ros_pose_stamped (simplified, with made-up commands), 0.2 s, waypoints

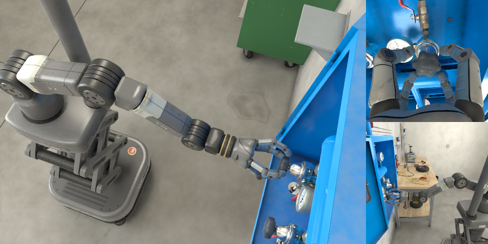R 17 733 1088, 2 100 1, -59 1 81, 57, tips 0 -34 123, 36 0 123, 0 36 123, -36 0 123. Camera 341 578 1851, -42 -14 -90, -34 94 1
pose: {position: {x: 0.0171, y: 0.7327, z: 1.0879}, orientation: {x: -0.208, y: 0.672, z: 0.673, w: 0.227}}
gripper: {position: 0.0565}
thumb: {thumb_x: 0.0000, thumb_y: -0.0344, thumb_z: 0.1230}
index: {index_x: 0.0355, index_y: 0.0000, index_z: 0.1234}
middle: {middle_x: 0.0000, middle_y: 0.0355, middle_z: 0.1234}
ring: {ring_x: -0.0355, ring_y: 0.0000, ring_z: 0.1234}

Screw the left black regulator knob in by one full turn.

pose: {position: {x: 0.0169, y: 0.7350, z: 1.0884}, orientation: {x: -0.208, y: 0.672, z: 0.673, w: 0.227}}
gripper: {position: 0.0479}
thumb: {thumb_x: 0.0000, thumb_y: -0.0294, thumb_z: 0.1230}
index: {index_x: 0.0305, index_y: 0.0000, index_z: 0.1234}
middle: {middle_x: 0.0000, middle_y: 0.0305, middle_z: 0.1234}
ring: {ring_x: -0.0305, ring_y: 0.0000, ring_z: 0.1234}
